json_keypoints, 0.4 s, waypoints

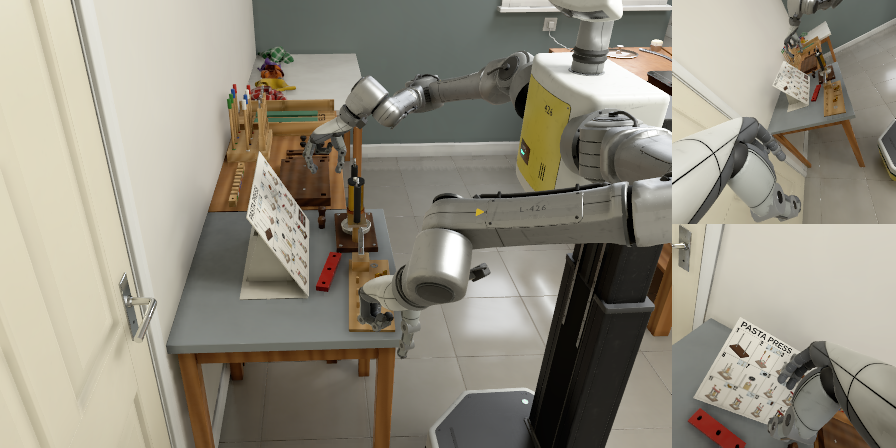R 570 -296 333, 0 -1 -100, 98 -22 0, 48, tips 13 19 134, 26 83 136, 7 83 136, -11 44 72. L 500 428 372, 0 -1 -100, -50 86 -1, 34, tips 13 -16 134, 16 -86 136, 7 -47 80, -11 -43 71. Base. Camera 628 1136 1007, -5 -86 -51, -100 6 0
{"right": {"points": [570.5, -294.6, 453.2, 536.9, -288.1, 333.2, 603.2, -303.1, 333.1], "thumb": [13.3, 18.6, 134.3], "index": [25.6, 82.8, 135.6], "middle": [6.8, 82.8, 135.8], "ring": [-10.7, 43.7, 71.7]}, "left": {"points": [500.4, 428.9, 491.8, 486.5, 451.3, 371.6, 513.8, 404.3, 372.0], "thumb": [12.9, -15.8, 134.2], "index": [16.2, -85.6, 135.6], "middle": [6.7, -47.2, 80.0], "ring": [-10.7, -43.4, 71.5]}, "base": [0.0, 0.0, 0.000]}

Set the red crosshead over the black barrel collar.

{"right": {"points": [570.6, -296.1, 452.7, 536.9, -289.2, 332.8, 603.3, -304.2, 332.6], "index": [25.5, 82.6, 135.6], "middle": [6.8, 82.6, 135.7], "ring": [-10.7, 43.7, 71.8]}, "left": {"points": [500.3, 427.4, 492.3, 486.5, 450.1, 372.1, 513.8, 403.2, 372.4], "thumb": [12.5, -15.5, 133.8], "index": [16.2, -85.5, 135.5], "middle": [6.7, -47.2, 80.1]}, "base": [8.8, 38.1, -0.026]}
